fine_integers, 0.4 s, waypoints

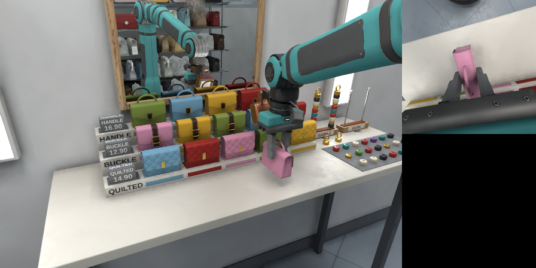R 606 -117 85, 0 0 -100, 5 100 0, 30. Base. Camera 77 345 436, 84 -37 -40, -41 -91 -1
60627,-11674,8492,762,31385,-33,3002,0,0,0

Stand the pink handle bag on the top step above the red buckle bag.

60630,-18689,18260,5402,30911,152,2056,-13,-1,0
